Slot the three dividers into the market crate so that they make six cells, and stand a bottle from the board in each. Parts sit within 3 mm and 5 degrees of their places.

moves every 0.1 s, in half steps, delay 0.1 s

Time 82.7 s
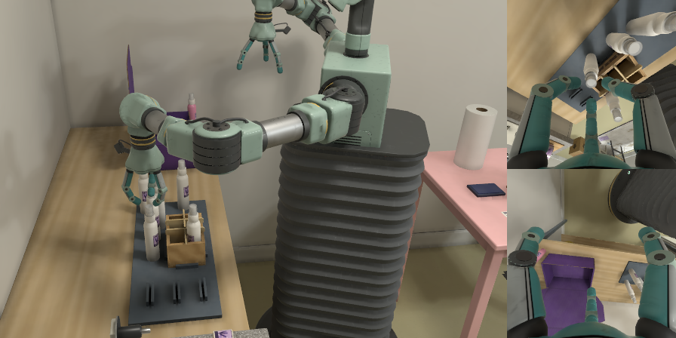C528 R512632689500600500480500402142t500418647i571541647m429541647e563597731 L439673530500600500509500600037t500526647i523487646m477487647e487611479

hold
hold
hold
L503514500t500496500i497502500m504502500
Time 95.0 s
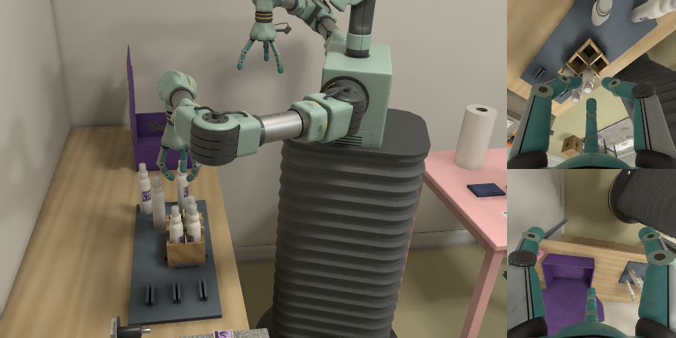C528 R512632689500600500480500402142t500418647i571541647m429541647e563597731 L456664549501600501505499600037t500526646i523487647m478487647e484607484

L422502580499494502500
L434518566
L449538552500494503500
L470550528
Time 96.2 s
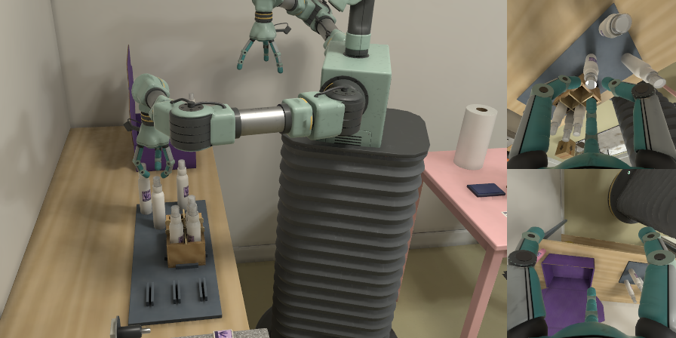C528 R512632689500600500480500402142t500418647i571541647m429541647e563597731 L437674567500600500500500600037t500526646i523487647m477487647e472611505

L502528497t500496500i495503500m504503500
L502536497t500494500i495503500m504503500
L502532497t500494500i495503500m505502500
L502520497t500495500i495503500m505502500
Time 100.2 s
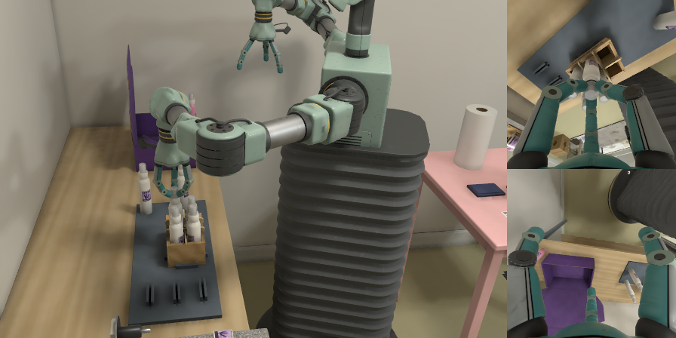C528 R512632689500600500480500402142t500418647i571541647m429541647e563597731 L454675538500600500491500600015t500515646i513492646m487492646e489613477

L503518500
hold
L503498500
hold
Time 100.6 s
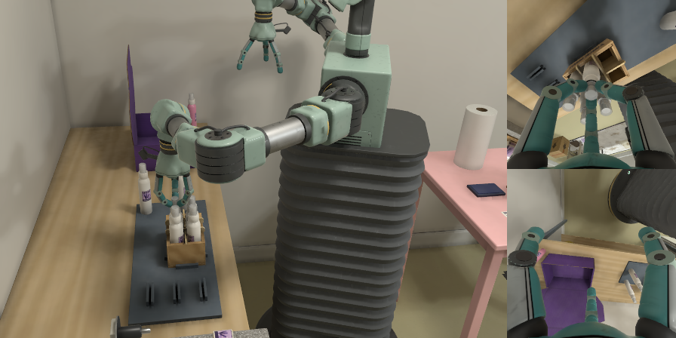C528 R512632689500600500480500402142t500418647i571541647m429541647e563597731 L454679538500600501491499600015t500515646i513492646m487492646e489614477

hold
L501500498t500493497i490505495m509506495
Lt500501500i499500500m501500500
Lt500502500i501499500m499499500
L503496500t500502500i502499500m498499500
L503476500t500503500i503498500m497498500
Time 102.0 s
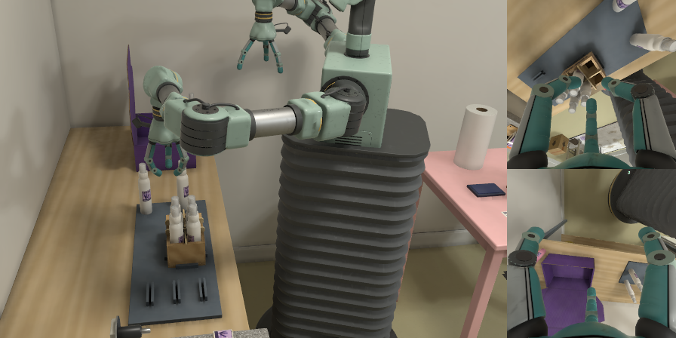C528 R512632689500600500480500402142t500418647i571541647m429541647e563597731 L447664556500600500491500600037t500526647i523487647m477487647e480606490

L436498609
L427498600
L422500594
L424516581
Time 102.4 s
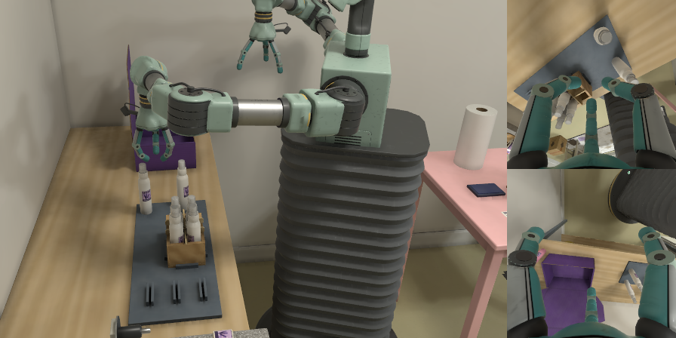C528 R512632689500600500480500402142t500418647i571541647m429541647e563597731 L433664578501600500491500600037t500526647i523487647m477487647e469605517

L434536566
L460550540
L482552515
L498534499
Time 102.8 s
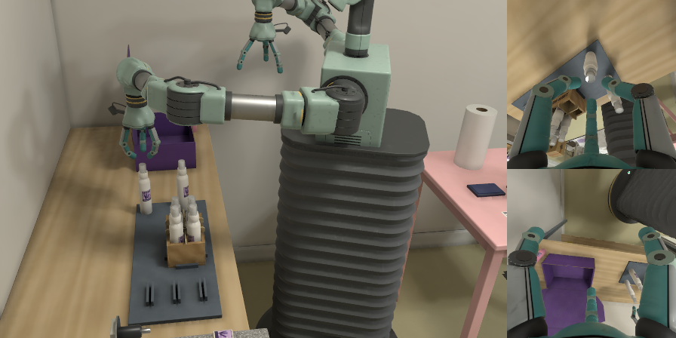C528 R512632689500600500480500402142t500418647i571541647m429541647e563597731 L424670587501600500491500600037t500526647i523487647m477487647e467607530

L502516494
hold
hold
hold
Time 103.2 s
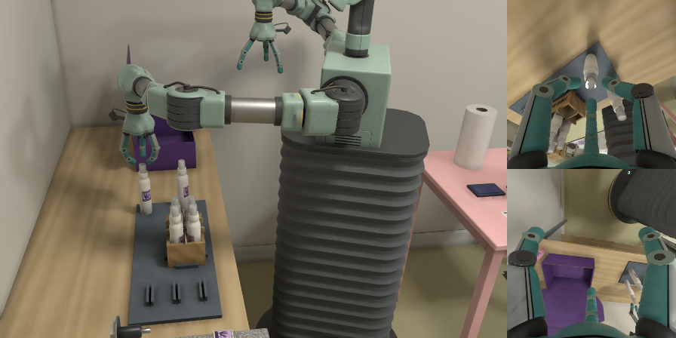C528 R512632689500600500480500402142t500418647i571541647m429541647e563597731 L424674587500600500491500600037t500526647i523487647m477487647e467610530

L502514497500502500500t500496500i496502500m504502500
L503530495498502499500t500495500i495502500
L503538495t500495500i495502500m504503500
L502532497t500495500i495503500m504503500
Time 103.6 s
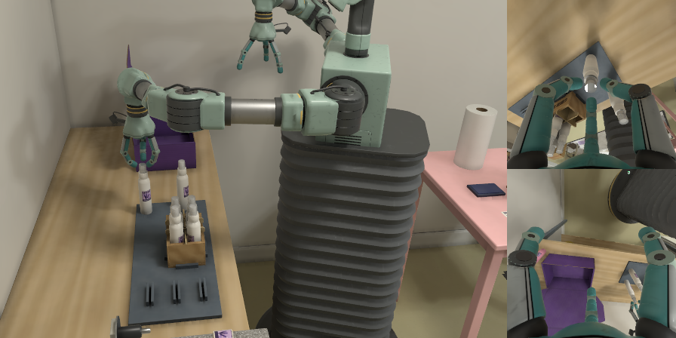C528 R512632689500600500480500402142t500418647i571541647m429541647e563597731 L424678587500600500492500600029t500522647i519489647m480489647e467613531

L502518497t500495500i495503500m504503500
L504508498t500495500i495503500m504502500
Lt500495500i495503500m505502500
Lt500495500i495503500m505502500
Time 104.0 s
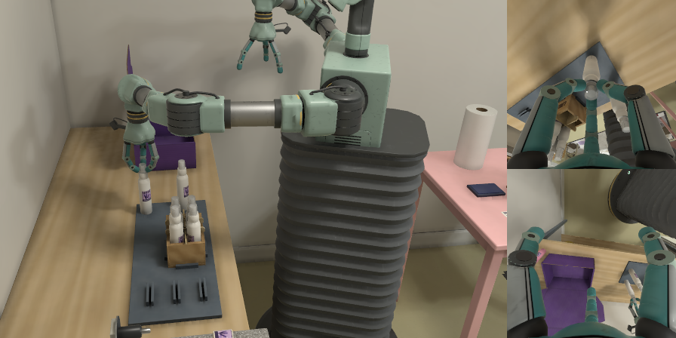C528 R512632689500600500480500402142t500418647i571541647m429541647e563597731 L424681587500600500492500600019t500517647i515491647m484491647e467615531

Lt500497499i496503498m503502499
L502498497t500492496i489507493m510506494
Lt500487492i482511488m517510489
L502494497t500487493i483510489
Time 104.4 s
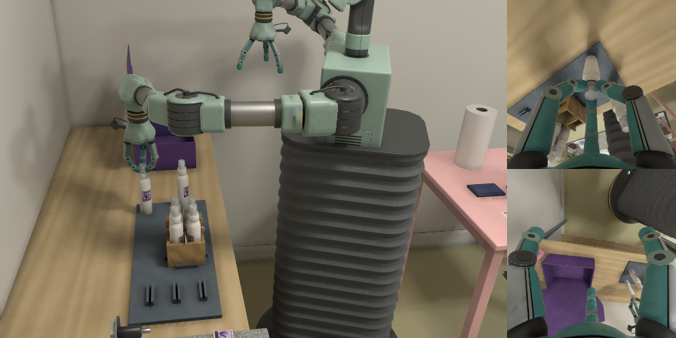C528 R512632689500600500480500402142t500418647i571541647m429541647e563597731 L424681587500600500492500600016t500515647i514492647m485492647e467615531

L502476497t500490495i487508493m513507493e500494503
L502450497e500478503
L507422490499496502500e502464494
L515404481500490500500i486508492e503448485
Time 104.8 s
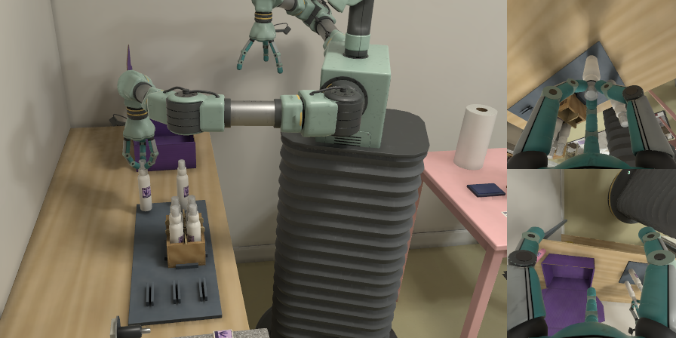C528 R512632689500600500480500402142t500418647i571541647m429541647e563597731 L424676586500600500492500600015t500515646i513492647m486492646e467613530

L532402461500484500500t500489495i485509491m515508492
L547414440500482500500t500487493i483510489m517509490
L562432419500482500500t500486493i481511488m518510489
L570452407500482500500
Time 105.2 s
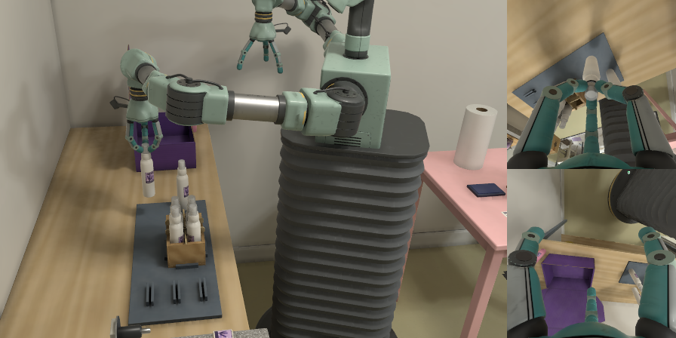C528 R512632689500600500480500402142t500418647i571541647m429541647e563597731 L429660579499600499483501599015t500515646i513492646m486492646e468604522

L576472402501484498500
L578484403501484498500
L575492406500486497500
L570496410498488499500
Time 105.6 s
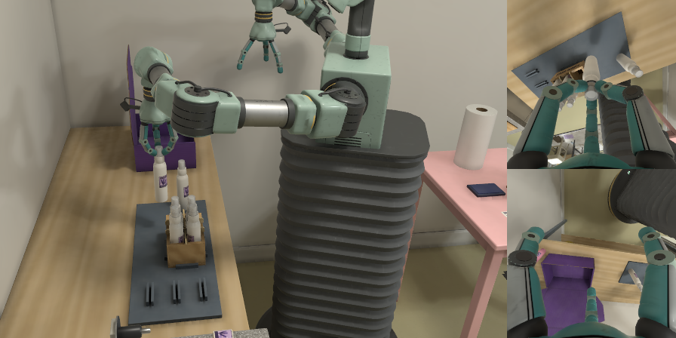C528 R512632689500600500480500402142t500418647i571541647m429541647e563597731 L443655562499600500473500596015t500515646i513492646m486492646e474601502

L557496425498490499500
L543498445500492500500
L526498470
hold
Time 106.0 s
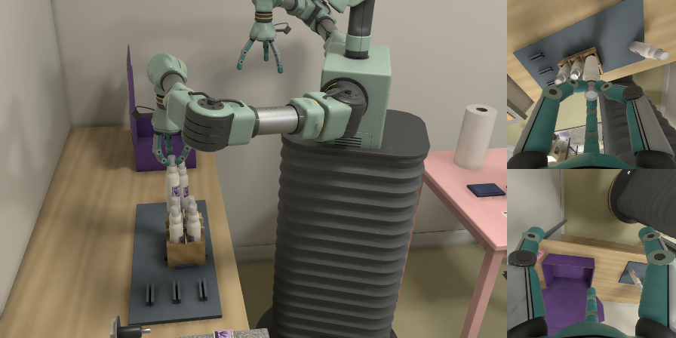C528 R512632689500600500480500402142t500418647i571541647m429541647e563597731 L453655549499600500467500594015t500515646i513492646m486492646e483602486

hold
hold
hold
L500504500500500497500
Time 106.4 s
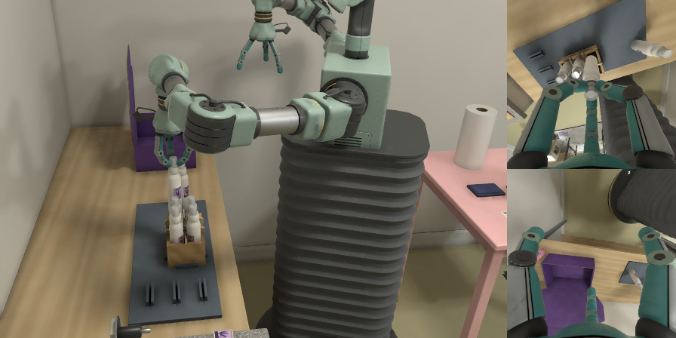C528 R512632689500600500480500402142t500418647i571541647m429541647e563597731 L453655549500600500467500594015t500515646i513492646m486492646e483602486

L499512502
L499526502500500497500
L500536500
L501556498
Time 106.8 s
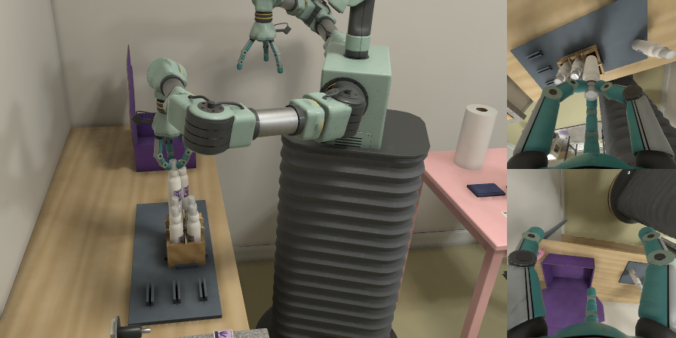C528 R512632689500600500480500402142t500418647i571541647m429541647e563597731 L452658550501600499467501594015t500515646i513492646m486492646e482603486

L502572497
L504584498
L503582500
L503564500
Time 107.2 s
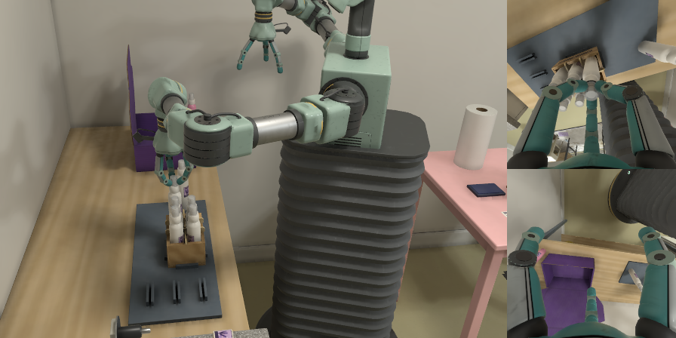C528 R512632689500600500480500402142t500418647i571541647m429541647e563597731 L452672549502600499467501594015t500515646i513492646m486492646e482610486

L501542498
L501518498
hold
L503498500
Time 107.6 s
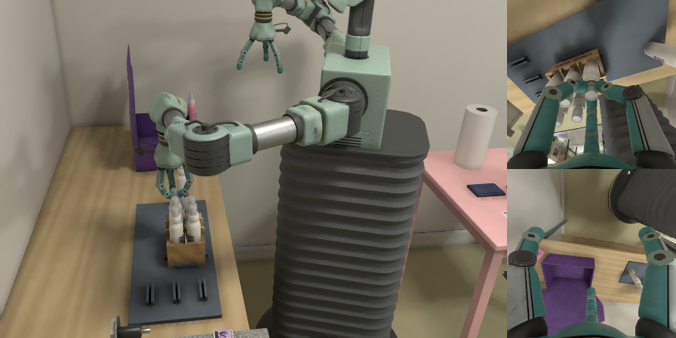C528 R512632689500600500480500402142t500418647i571541647m429541647e563597731 L452679549501600499467501594015t500515646i513492646m486492646e482615486

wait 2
L501500498t500489495i486508492m515507492
Lt500496499i495503498m505503498
Lt500501500i501500500m499500500
L503494500t500502500i502499500m498499500
L503474500t500503500i503499500m497498500
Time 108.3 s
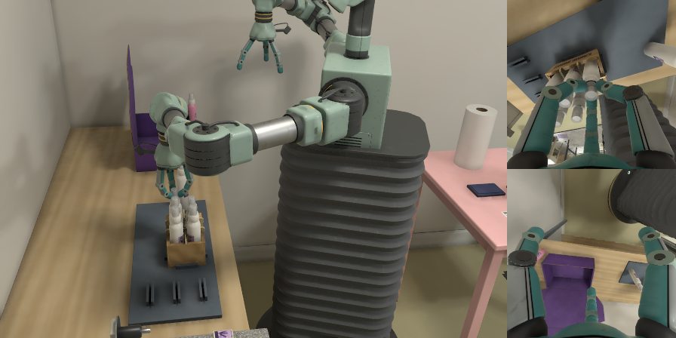C528 R512632689500600500480500402142t500418647i571541647m429541647e563597731 L452679549501600499467501594019t500517647i515491647m484491647e482615486

L502452504t500504500i503498500m497498500
L500432527t500509500i508496500m493496500
L501432557i507496500
L502450594m496497500
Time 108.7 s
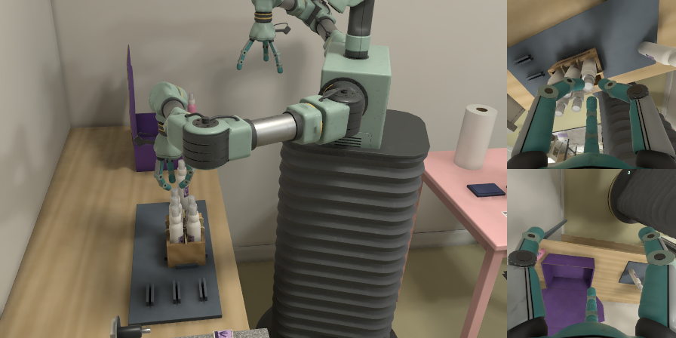C528 R512632689500600500480500402142t500418647i571541647m429541647e563597731 L452671552501600500467501594030t500523647i519489647m480489647e481612487

L501476618
L501494630
L500500632502500501500e455512620
L503504629e463518618
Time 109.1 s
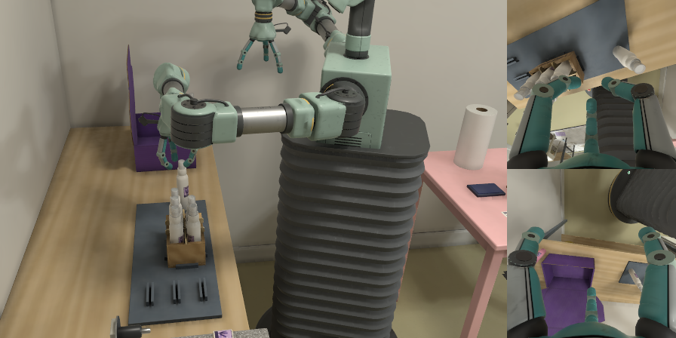C528 R512632689500600500480500402142t500418647i571541647m429541647e563597731 L452667573501600499467501594037t500526647i523487647m477487647e473609503

L503510617
L503528583
L502538546500500503500
L502532514
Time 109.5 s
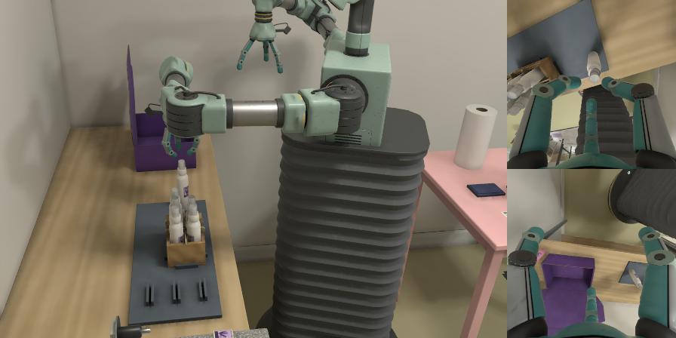C528 R512632689500600500480500402142t500418647i571541647m429541647e563596731 L452671593501600499467501594037t500526647i523487647m477487647e467613524

hold
hold
L502498497
hold
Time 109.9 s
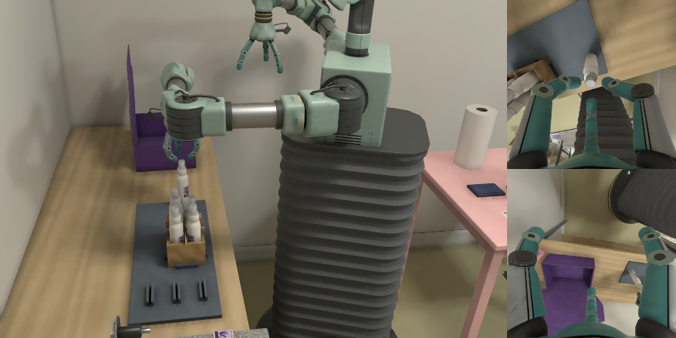C528 R512632689500600500480500402142t500418647i571541647m429541647e563596731 L452674594500600500467500594037t500526647i523487647m477487647e467614525

L501500498t500496500i496502500m504502500
L501514496t500495500i495503500
L501530496t500495500m504503500
L502538494t500495500i495503500m505503500
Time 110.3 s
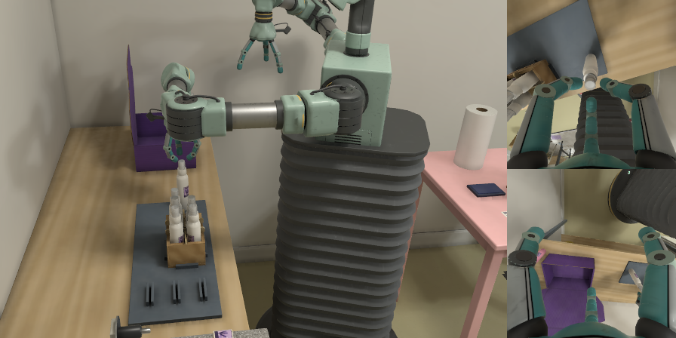C528 R512632689500600500480500402142t500418647i571541647m429541647e563596731 L452675594500600500467500594030t500522647i520489647m480488647e467615525

L502532497t500495500i495503500
L502518497t500495500i495503500m505503500
Lt500495500i495503500m505503500
L502498497502500501500t500495500i495503500m505503500
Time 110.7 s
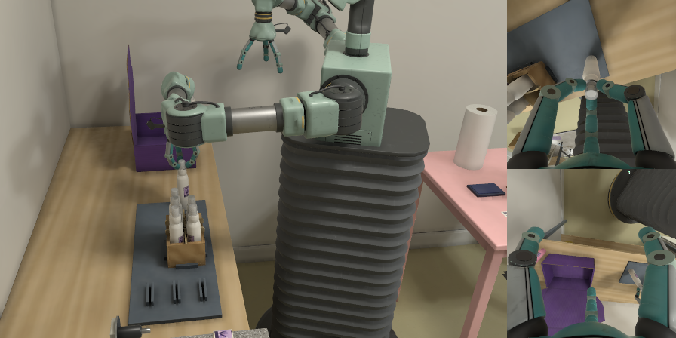C528 R512632689500600500480500402142t500418647i571541647m429541647e563596731 L452681593500600500467500594019t500517647i515491647m484491647e467619525

Lt500497499i496502498m504502498
Lt500492496i488507493m511506494
Lt500487492i482510488m517510488
L501498498t500485492i480511487m519511488
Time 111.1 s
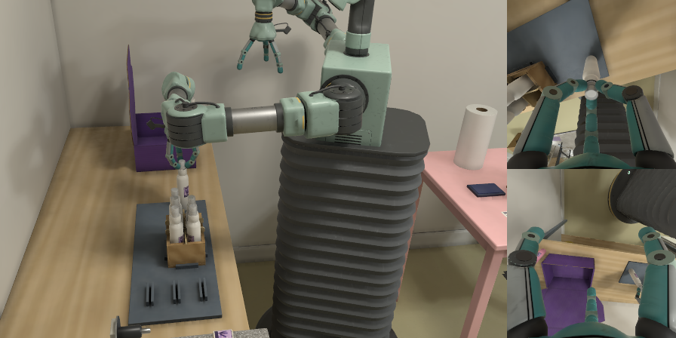C528 R512632689500600500480500402142t500418647i571541647m429541647e563596731 L452681593500600500467500594015t500515646i513492647m486492647e468619524

L501494498i481511488
L501474498t500486493m518510489
L502450497
L503420495500496500500
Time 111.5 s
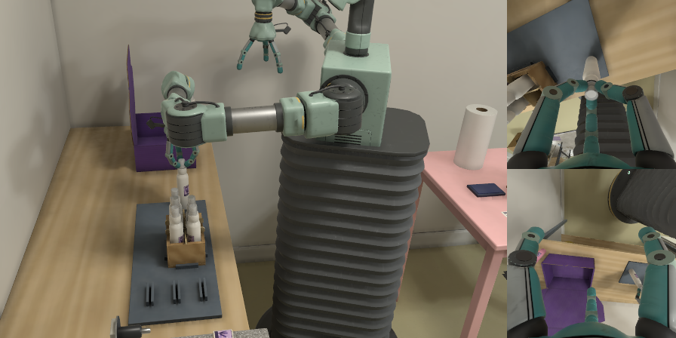C528 R512632689500600500480500402142t500418647i571541647m429541647e563596731 L452679593500600500467500594014t500515646i513493646m486492646e468618524

L508402489500490500500
L517392473500484500500
L530398450500482500500
L544428423501482498500
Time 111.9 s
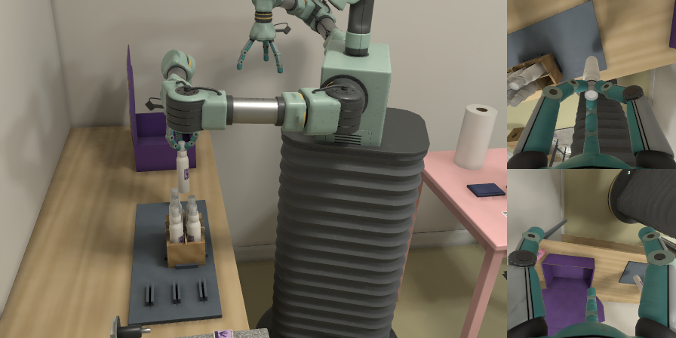C528 R512632689500600500480500402142t500418647i571541647m429541647e563596731 L453662591500600500461500592014t500515646i513493646m486492646e468608522

L550460401501484498500
L546486386500484497500e532508395
L535494378498486499500
L523498380498486499500
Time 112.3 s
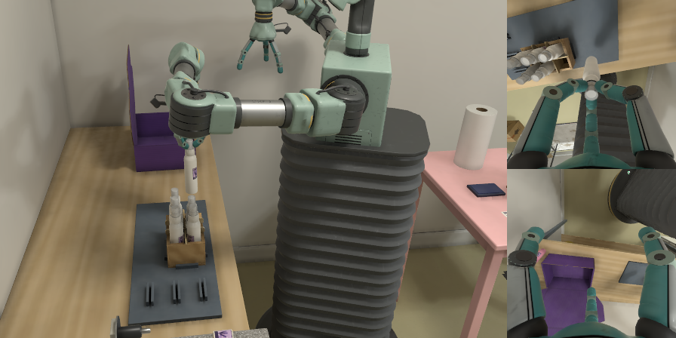C528 R512632689500600500480500402142t500418647i571541647m429541647e563596731 L461655573500600501451499587014t500515646i513493646m486492646e472604506

L514498385500486500500
L509498406500488500500
L505498430
L503496461498496499500
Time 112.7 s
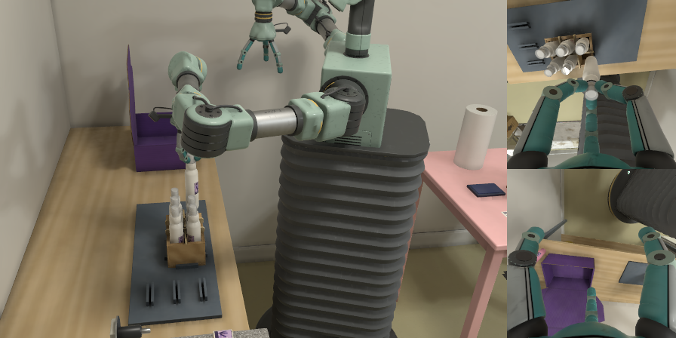C528 R512632689500600500480500402142t500418647i571541647m429541647e563597731 L463655554500600501444499583014t500515646i513493646m486492646e481605488

hold
hold
hold
hold
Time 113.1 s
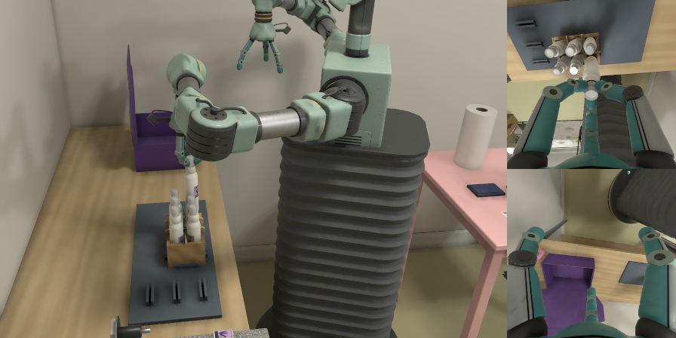C528 R512632689500600500480500402142t500418647i571541647m429541647e563597731 L464655551500600500443500583014t500515646i513493646m486492646e484605484

L500504500499500502500
L500512500
L500526500
L501536498
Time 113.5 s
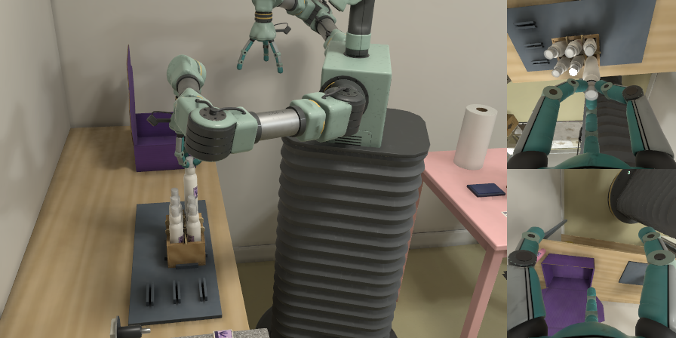C528 R512632689500600500480500402142t500418647i571541647m429541647e563597731 L463657551500600500444500583014t500515646i513493646m486492646e483606484

L501556498
L501572498
L503584500
L502582497
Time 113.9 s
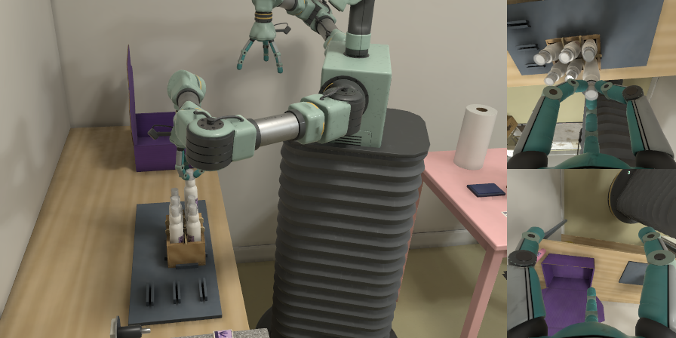C528 R512632689500600500480500402142t500418647i571541647m429541647e563597731 L463668551500600499444500583014t500515646i513493646m486492646e483611484

L504564498
L501542498
L503520500500500503500
hold
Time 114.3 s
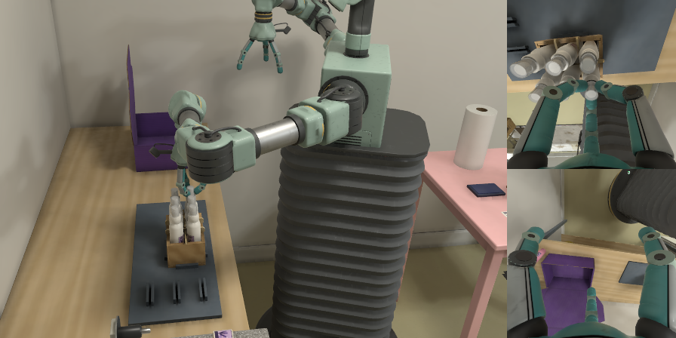C528 R512632689500600500480500402142t500418647i571541647m429541647e563597731 L463679551500600500443500582014t500515646i513493646m486492646e484618484

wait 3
L501500498t500493497i490505495m509505496
Lt500501500i499500500m501500500
Lt500502500i501499500m499499500
L501496498t500503500i502499500m498499500
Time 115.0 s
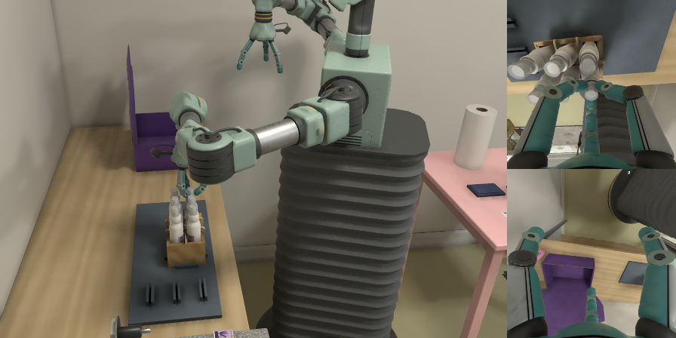C528 R512632689500600500480500402142t500418647i571541647m429541647e563597731 L463679551499600500444500583017t500516646i514492647m486492647e484619484

L501478498t500503500i503498500m497498500
L503456500t500508500i507496500m493496500
L513428502t500512500i511493500m489494500
L529412503m491495500
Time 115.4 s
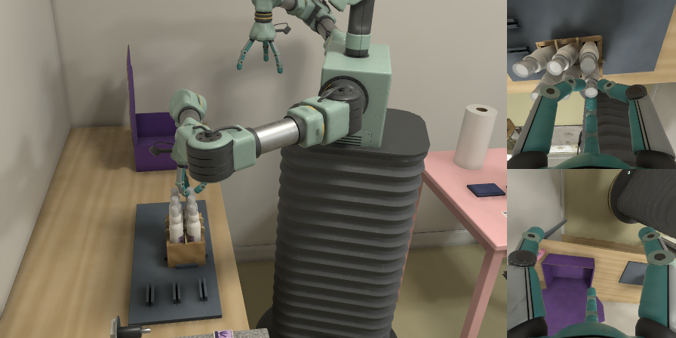C528 R512632689500600500480500402142t500418647i571541647m429541647e563597731 L463676551499600500444500583024t500520646i517490647m483490647e484617484

L551414507i506496500
L569430509501500498500
L571452511t500501500
L558468509
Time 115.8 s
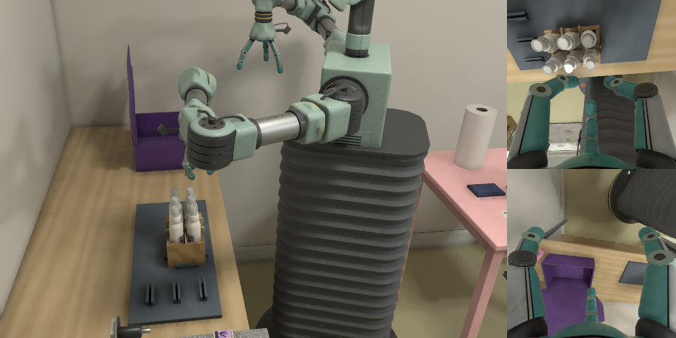C528 R512632689500600500480500402142t500418647i571541647m429541647e563597731 L470662552499600500444499583044t500530646i526485647m474485647e484609483

L534482504
hold
hold
hold
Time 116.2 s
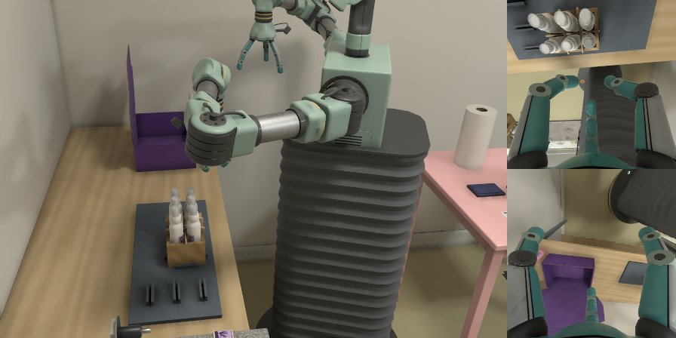C528 R512632689500600500480500402142t500418647i571541647m429541647e563597731 L478658554499600500444499583045t500531646i526485647m474485647e484608484

hold
hold
hold
hold
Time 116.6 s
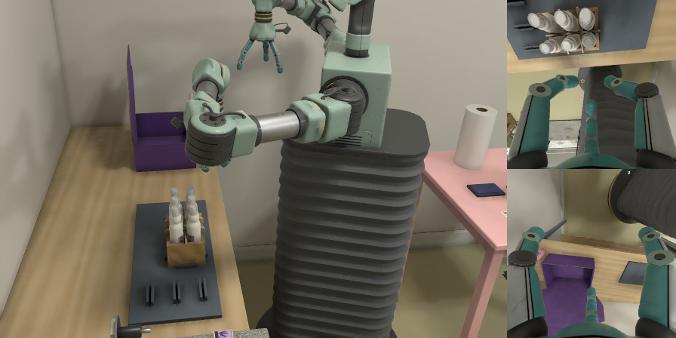C528 R512632689500600500480500402142t500418647i571541647m429541647e563597731 L478658554500600500444500583045t500531646i526485647m474485647e484608484

hold
hold
hold
hold
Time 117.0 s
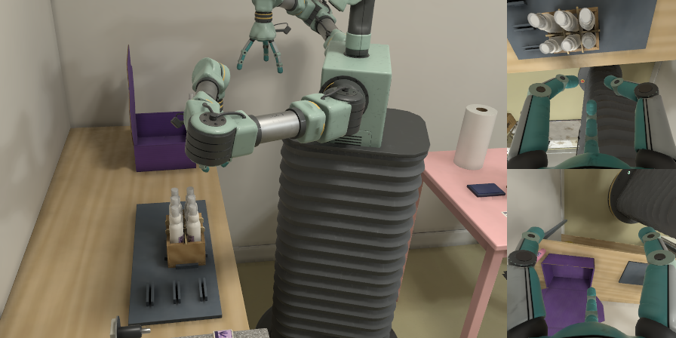C528 R512632689500600500480500402142t500418647i571541647m429541647e563597731 L478658554500600500444500583045t500531646i526485647m474485647e484608484

done
